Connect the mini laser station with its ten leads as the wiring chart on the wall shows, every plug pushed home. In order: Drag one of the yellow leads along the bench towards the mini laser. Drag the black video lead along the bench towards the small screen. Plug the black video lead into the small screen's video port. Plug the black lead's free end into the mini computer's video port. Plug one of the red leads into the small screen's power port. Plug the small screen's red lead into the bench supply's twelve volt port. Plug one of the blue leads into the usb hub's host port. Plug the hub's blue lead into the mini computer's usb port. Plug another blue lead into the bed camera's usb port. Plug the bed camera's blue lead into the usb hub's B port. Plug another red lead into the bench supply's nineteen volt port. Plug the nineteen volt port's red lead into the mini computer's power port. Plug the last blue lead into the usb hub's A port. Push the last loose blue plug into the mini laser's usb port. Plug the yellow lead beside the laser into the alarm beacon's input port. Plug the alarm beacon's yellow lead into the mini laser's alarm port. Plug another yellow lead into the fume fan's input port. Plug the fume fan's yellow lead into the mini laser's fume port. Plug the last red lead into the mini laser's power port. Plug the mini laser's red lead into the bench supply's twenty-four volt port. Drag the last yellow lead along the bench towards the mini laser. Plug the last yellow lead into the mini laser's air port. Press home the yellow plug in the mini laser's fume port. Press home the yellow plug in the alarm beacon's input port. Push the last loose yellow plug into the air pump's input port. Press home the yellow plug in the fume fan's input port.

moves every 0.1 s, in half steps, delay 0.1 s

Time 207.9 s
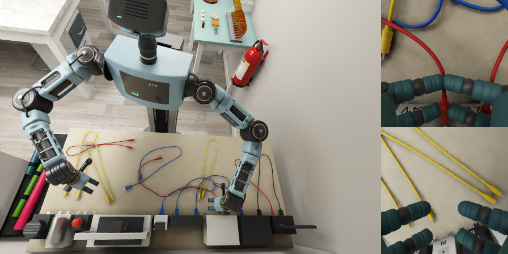C562 R404722285500600501590500457026t519479609i519521609m481521609r481479609e364658350 L563741263500600499600500498000t519505608i519493608m481489608r481511607e586660332

L499498489
hold
hold
hold
L500498500
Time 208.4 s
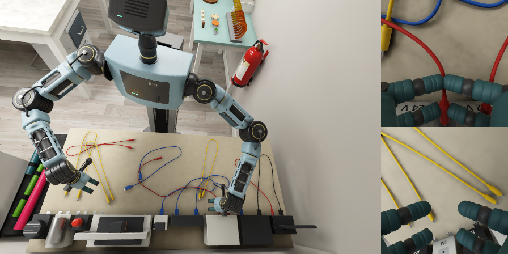C562 R404722285500600501590500457026t519479609i519521609m481521609r481479609e364658350 L563741262500600499600500498000t519505608i519493608m481489608r481511607e585660331

L499498503t500497497i500506495m500508495r500493496
Lt500504500i500499499m500501499r500499499
L500500504t500509501i500493501m500496501r500503501
L499504516503500501500t500510502i500492502m500496501r500504502
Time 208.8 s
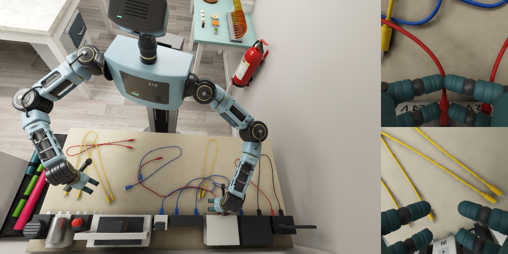C562 R404722285500600501590500457026t519479609i519521609m481521609r481479609e364658350 L563741262500600499600500498000t519507608i519492608m481489608r481512608e585660332

L499508525503498501500t500509502i500492502m500496501r500504502
L499508525t500503500i500496500
Li500499500m500499500r500501500
hold
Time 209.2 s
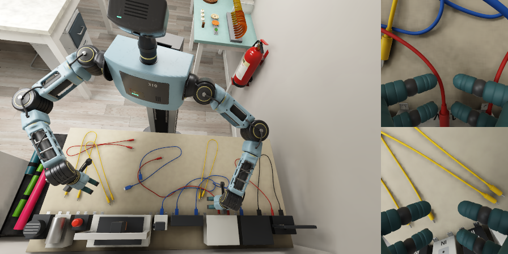C562 R404722285500600501590500457026t519479609i519521609m481521609r481479609e364658350 L563743266500600500600500499015t519516609i519485609m481485609r481516609e586659333

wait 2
Lt500495500i500505500m500505500r500495500
hold
Lt500495500i500505500m500505500r500495500
Lt500495500i500505500m500505500r500495500
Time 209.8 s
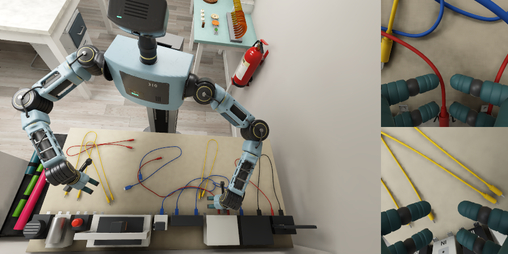C562 R404722285500600501590500457026t519479609i519521609m481521609r481479609e364658350 L563743266500600500600500499008t519512609i519488609m481488609r481512609e586659333

Lt500495500i500505500m500505500r500495500
Lt500495500i500505500m500500499r500501500
Lt500495500i500505499m500499499r500501499
L499494503t500495500i500506499
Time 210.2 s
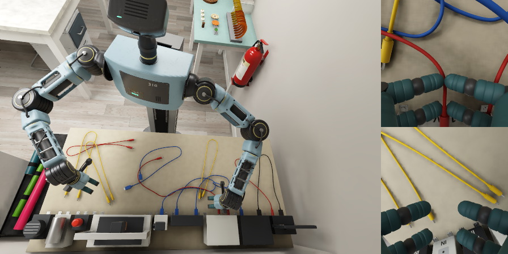C562 R404722285500600501590500457026t519479609i519521609m481521609r481479609e364658350 L563743266500600500600500499000t519507610i519492610m481490610r481510610e586659333

L501492502t500498498i500504497m500503498r500496498
L499492498t500495495i500509493m500508495r500491495
L498494492m500509495
L498496487i500509493r500492495
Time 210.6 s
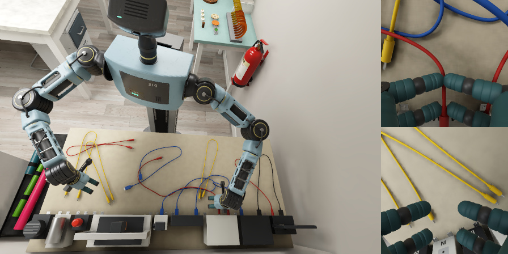C562 R404722285500600501590500457026t519479609i519521609m481521609r481479609e364658350 L563742266500600500600500499000t519506610i519492611m481490609r481509609e587659334

L498498483t500494495i500510492m500510494r500491494
L499498480t500493495i500512491m500511493r500490493
L498498479t500492494i500513490m500512492r500488492
L498498477t500491493i500514488m500514490r500487490
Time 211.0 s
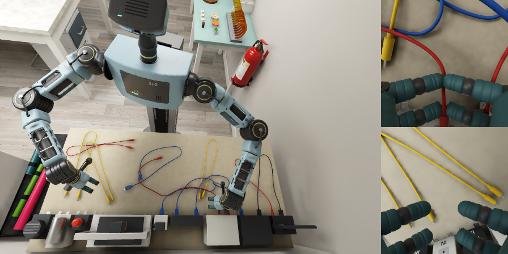C562 R404722286500600500590500457026t519479609i519521609m481521609r481479609e364658349 L563742265500600500600500499000t519506609i519493610m481491609r481509609e586660333

Lt500491492i500515487m500514489r500486489
L499498485
hold
hold
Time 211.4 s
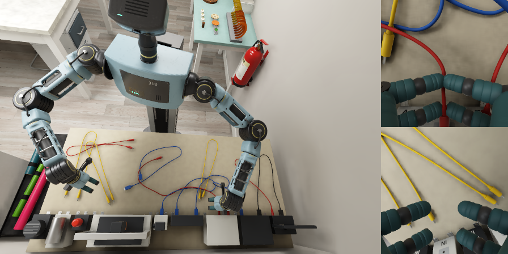C562 R404722286500600500590500457026t519479609i519521609m481521609r481479609e364659349 L563742264500600500600500499000t519505609i519493610m481492609r481508609e585661332

L499498494t500492493i500513488m500512490r500488490
L499498503t500500497i500505494m500505495r500495495
Lt500509499i500493498m500494499r500505499
L499492503t500513500i500488499m500490500r500510500
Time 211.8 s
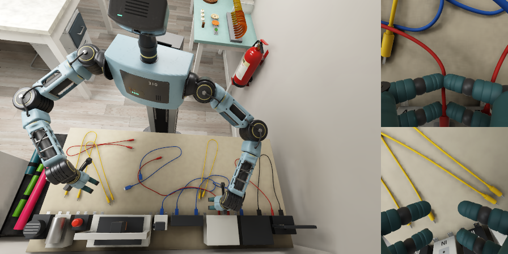C562 R404722286500600501590500457026t519479609i519521609m481521609r481479609e364659350 L563742264500600499600500499000t519506609i519493610m481491609r481509609e585660332

L498460505t500512502i500487501m500489501r500510501
L494428516502496499500t500507501i500491501r500509501
L474416533502484499500t500502500i500497500m500497500r500503500
L449426550502466499500
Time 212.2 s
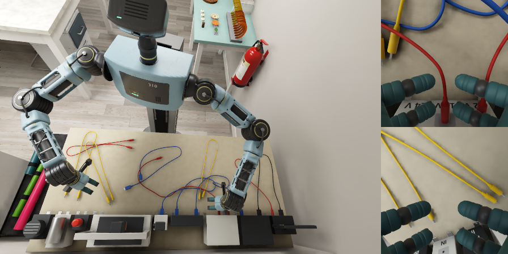C562 R404722285500600501590500457026t519479609i519521609m481521609r481479609e364658350 L563735265500600500600500500022t519519609i519481609m481481609r481519609e588655335

L415450568500444500500m500501500r500499500
L389474583500426500500
L373490591501416502500
L366498594503412501500
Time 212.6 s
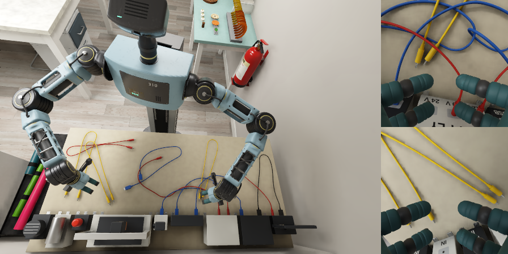C562 R404722285500600501590500457026t519479609i519521609m481521609r481479609e364658350 L551727274501600499596499528022t519519609i519481609m481481609r481519609e590652337

L364500595503412501500
L365502597501410502500
L365502597501410502500
L367500596501410502500e447574464
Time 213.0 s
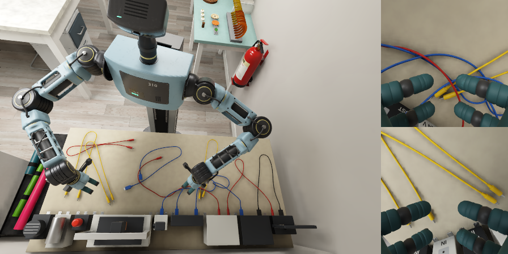C562 R404722285500600501590500457026t519479609i519521609m481521609r481479609e364658350 L527727290501600500568499573022t519519609i519481609m481481609r481519609e588658335

L366500594501412502500e430584461
L366500594501412502500
L368500594501412502500
L371500592500412500500
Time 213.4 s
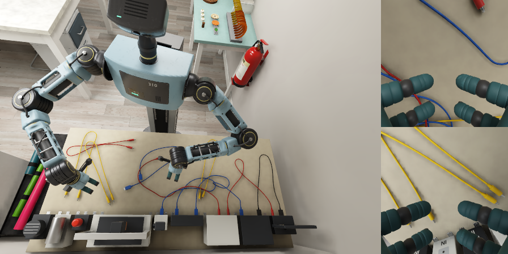C562 R404722285500600501590500457026t519479609i519521609m481521609r481479609e364658350 L504727307501600500521499598022t519519609i519481609m481481609r481519609e577672328

L387500582500422500500e391580486
L408498567498438501500e407550483
L445498542498462501500e444522485
Le475506490
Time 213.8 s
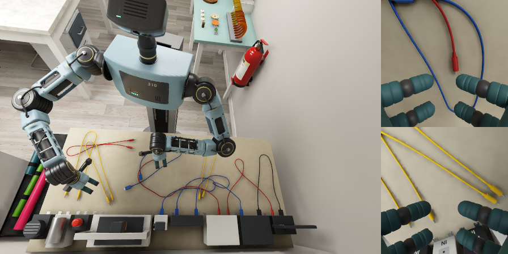C562 R404722285500600501590500457026t519479609i519521609m481521609r481479609e364658350 L482727322501600500470500596022t519519609i519481609m481481609r481519609e555687324

L495500507501494502500
hold
hold
L496528500
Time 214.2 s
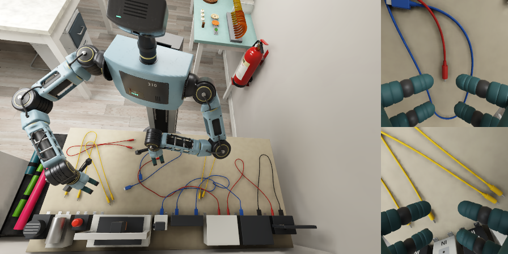C562 R404722285500600501590500457026t519479609i519521609m481521609r481479609e364658350 L480727323500600500466500594022t519519609i519481609m481481609r481519609e554688324

L490558498500498500500
L489590496500496500500
L490602498
L494594501
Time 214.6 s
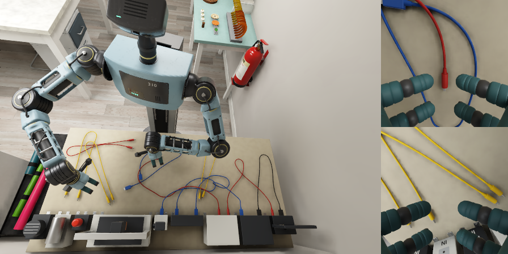C562 R404722285500600501590500457026t519479609i519521609m481521609r481479609e364658350 L478738322501600501464500593022t519519609i519481609m481481609r481519609e554690327

L496574502
L501544502
hold
hold
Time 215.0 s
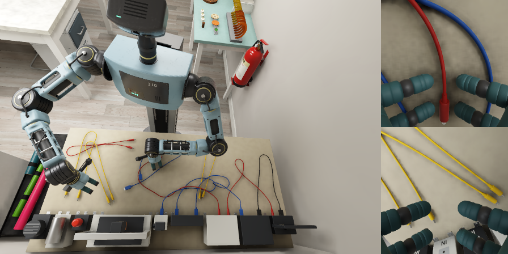C562 R404722285500600501590500457026t519479609i519521609m481521609r481479609e364658350 L477750322500600501464500593022t519519609i519481608m481482609r481519609e553692329

Li500500501
Lt500500501
Lt500495501i500504501m500504501r500495501
L501506502
Lt500495500i500505500m500505500r500495500
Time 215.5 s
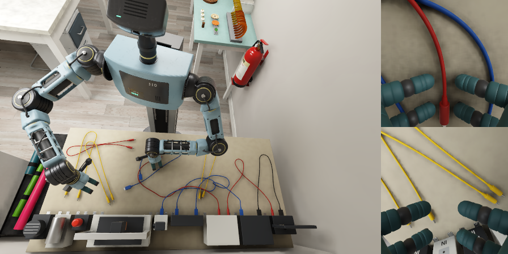C562 R404722285500600501590500457026t519479609i519521609m481521609r481479609e364658350 L477749322500600500464500593018t519517609i519483609m481483609r481517609e553692329

Lt500495500i500505500m500505500r500495500
L503506501t500495500i500504500m500505500r500495500
Li500504501m500504501
Lt500496501i500504501m500499501r500501501
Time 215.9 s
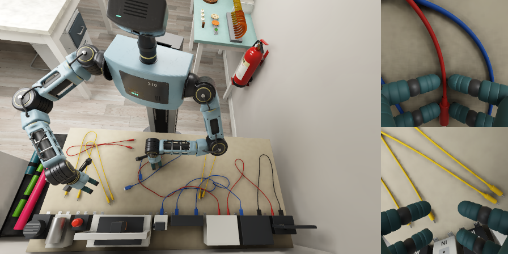C562 R404722285500600501590500457026t519479609i519521609m481521609r481479609e364658350 L477750322500600500464500593006t519510608i519488608m481488608r481512608e553692329

L504506503t500496501i500504501
Lt500495500i500504500
Lt500495500i500505500
Lt500500501i500501500
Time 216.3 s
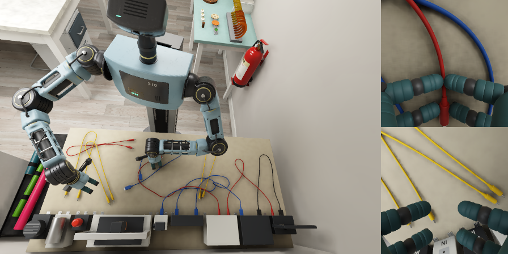C562 R404722285500600501590500457026t519479609i519521609m481521609r481479609e364658350 L477750322500600500464500593000t519506609i519491609m481487609r481513609e553692329

Lt500498498i500505497m500505498r500495498
Lt500495495i500509493m500510494r500490494
Lt500492494i500512491m500512492r500488492
Lt500493495
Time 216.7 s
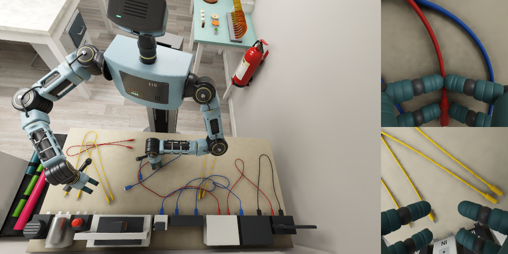C562 R404722285500600501590500457026t519479609i519521609m481521609r481479609e364658350 L477750322500600500464500593000t519506608i519492608m481489608r481511608e553692329

hold
L503504501i500510493
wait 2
R480498501 L503468501
R462498501498500501500 L503428501500502500500
R465498501 L504388500500518500500
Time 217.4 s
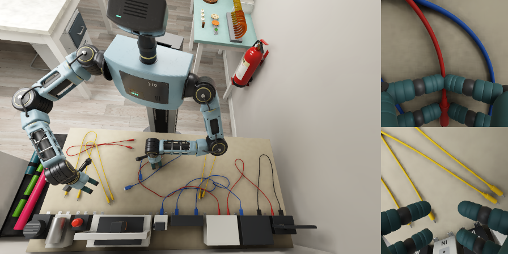C562 R402722285500600501590500457026t519479609i519521609m481521609r481479609e363658351 L477747322500600500464500593000t519505608i519493608m481489608r481511608e554692328

R479498503 L510372493500534500500
L532380471500546500500
L560398444500552500500
R503500501 L586428420501554497500e573422476
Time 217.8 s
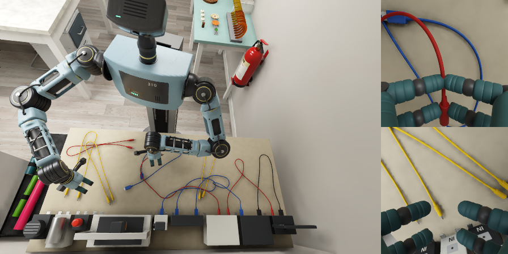C562 R398722285500600500590500457026t519479609i519521609m481521609r481479609e362658352 L479729321499600500479500598000t519505608i519493608m481489608r481511608e555687324

L599450407501554497500
L611464408501554497500
L619468415499552498500
L629468435499552498500
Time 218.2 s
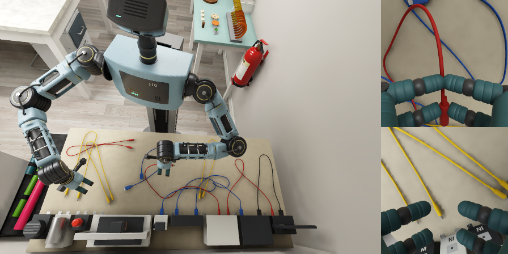C562 R399722285500600500590500457026t519479609i519521609m481521609r481479609e362658352 L495719306500600500512500599000t519505608i519493608m481489608r481511608e569674322

L637468453499552498500
L644468476499554498500
L647472491499554498500
L647482495499554498500
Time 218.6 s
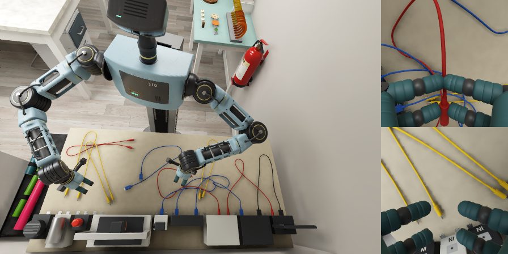C562 R399722285500600500590500457026t519479609i519521609m481521609r481479609e362658352 L522713296500600500546500589000t519505608i519493608m481489608r481511608e590651336

L647496491499552498500
L646510480499552498500
L643520470499552498500
L643528464499554498500
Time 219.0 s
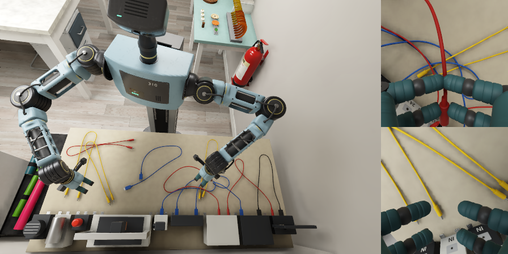C562 R399722285500600500590500457026t519479609i519521609m481521609r481479609e362658352 L544712294500600499569500572000t519505608i519493608m481489608r481511608e595636348

L640534458499554498500
L636538456499554498500
L634542455499552498500
L633546453497552499500
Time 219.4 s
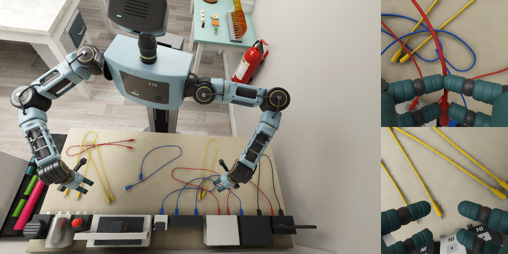C562 R399722285500600500590500457026t519479609i519521609m481521609r481479609e362658352 L569718287500600499589501546000t519505608i519493608m481489608r481511608e596630351

L630548452497554499500
L625552450496554497500
L614556446498550496500
L585566447498534496500
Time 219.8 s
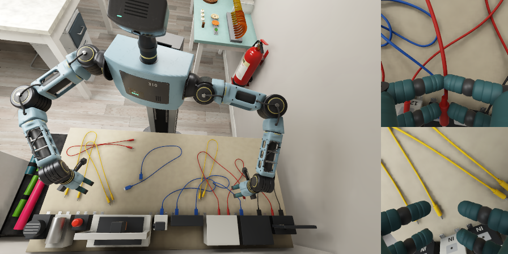C562 R399722285500600500590500457026t519479609i519521609m481521609r481479609e362658352 L595727277499600498599502512000t519505608i519493608m481489608r481511608e595640345

L555570449499520498500
L525566459
L505554469
L494532483
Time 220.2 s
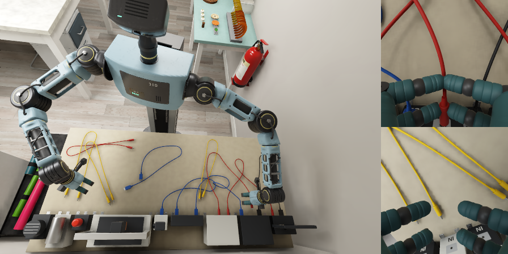C562 R399722285500600500590500457026t519479609i519521609m481521609r481479609e362658352 L606738269498600499600502500000t519505608i519493608m481489608r481511608e591652338

hold
L494504501
L496500502499500498500
hold
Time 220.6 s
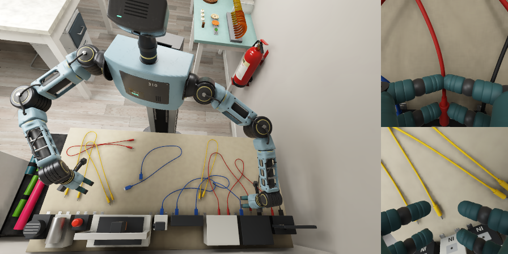C562 R399722285500600500590500457026t519479609i519521609m481521609r481479609e362658352 L606742266499600498600501500000t519505608i519493608m481489608r481511608e588656336

hold
hold
hold
R496500502
hold
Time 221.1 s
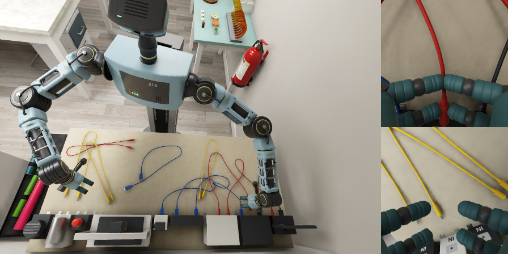C562 R399722285500600500590500457026t519479609i519521609m481521609r481479609e362658352 L605742266500600498600500500000t519505608i519493608m481489608r481511608e588656336

hold
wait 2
L496496500502500499500
L493494495
L494492492504502498500
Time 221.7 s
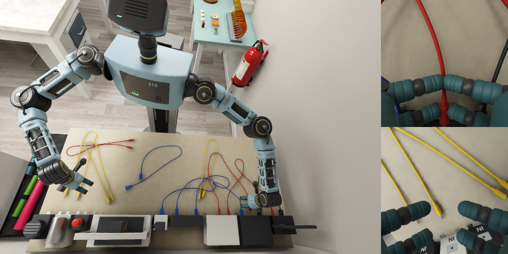C562 R399722285500600500590500457026t519479609i519521609m481521609r481479609e362658352 L605742266500600498600500500000t519505608i519493608m481489608r481511608e588656335

L496494491
L496496491
L496496491
L498498492
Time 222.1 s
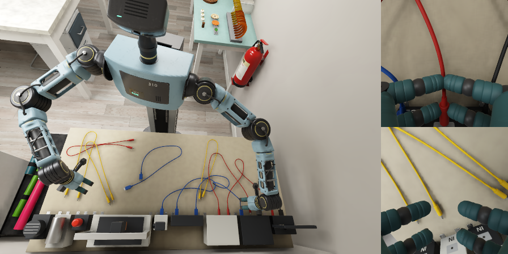C562 R398722285500600500590500457026t519479609i519521609m481521609r481479609e362658352 L605741264500600500600500499000t519505608i519493608m481489608r481511608e587658333

L498498492
L497498490
L498498487
R498500501 L497500490
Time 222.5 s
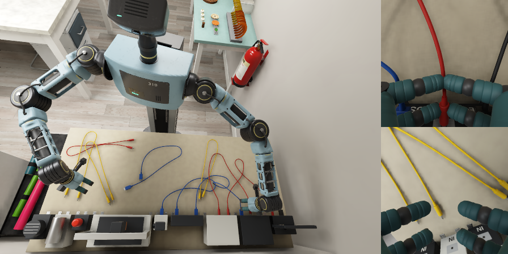C562 R399722285500600500590500457026t519479609i519521609m481521609r481479609e362658352 L605741263500600500600500499000t519505608i519493608m481489608r481511608e585659332

hold
hold
hold
hold
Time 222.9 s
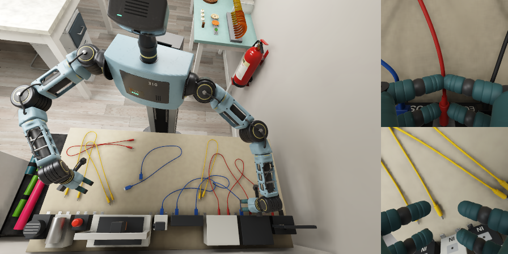C562 R398722285500600500590500457026t519479609i519521609m481521609r481479609e362658352 L605741262500600500600500499000t519505608i519493608m481489608r481511608e585659331

L497498499t500495496i500508494m500509494r500491494
L499498503t500501498i500502497m500504497r500496497
L499498503t500508501i500494501m500498501r500502501
L497500504t500509501i500492501m500496501r500504501
L495504513t500509502i500491502m500496501r500504501
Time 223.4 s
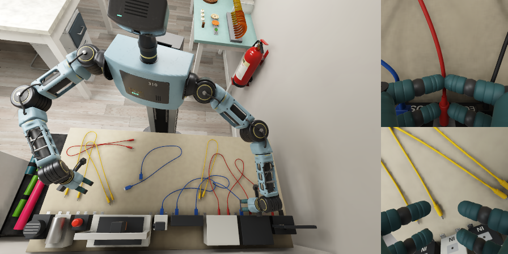C562 R398722285500600500590500457026t519479609i519521609m481521609r481479609e362658352 L605741262500600500600500499003t519510608i519491608m481488608r481512608e585659331

L497508526501498502500t500505501i500495501m500496501r500504501
L499506525t500501500m500498500
Lm500499501
Lr500500501
